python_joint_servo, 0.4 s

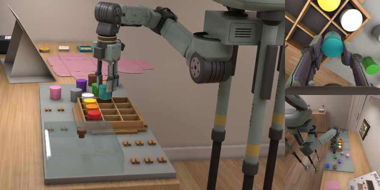R joints 82 103 -69 127 -67 98 -171, 562 -93 107, 0 0 -100, 64 -77 0, 40. Torso joints 578. Base. Camera 816 1448 576, -23 -92 -30, -97 22 6
arm.servo_j([1.437, 1.799, -1.208, 2.223, -1.166, 1.708, -2.983])
arm.gripper.move(0.040)
torso.move(0.578)
base.move(0.000, 0.000, 0.000)

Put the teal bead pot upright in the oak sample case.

arm.servo_j([1.438, 1.792, -1.218, 2.229, -1.176, 1.700, -2.980])
arm.gripper.move(0.031)
